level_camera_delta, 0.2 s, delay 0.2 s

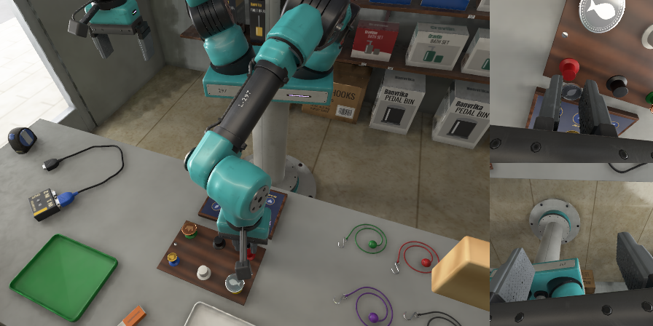R -287 325 656, 0 100 0, -98 0 19, 94. L -26 581 304, 0 100 1, -98 0 20, 22. Camera 641, -4 74 67, 100 5 0

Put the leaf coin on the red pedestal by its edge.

R500500500 L502502496500500500496
